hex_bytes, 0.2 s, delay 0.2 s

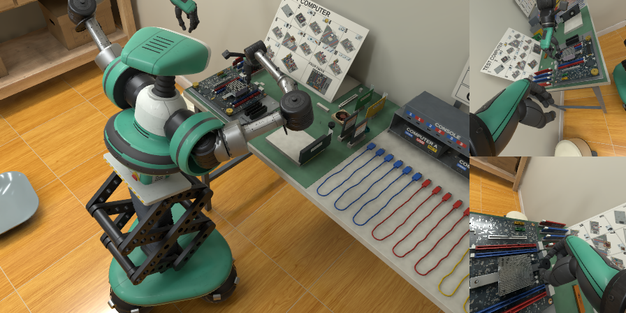R 47 1049 1379, 0 100 1, -3 -1 100, 9, tips 16 30 124, 16 65 126, 6 45 63, -10 42 56, -22 41 51. L -199 939 1565, 1 100 1, -94 0 34, 13, tips 15 -33 125, 24 -61 126, 7 -61 126, -10 -41 66, -21 -39 59. Base. Camera 1964, -1 74 67, 100 1 0

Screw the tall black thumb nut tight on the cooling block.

800800800800800800D647FC7BA8067FE83C8038007F981A800800800800800800800800800800800800DB5800800800800800800800800800800800800800800800800800800
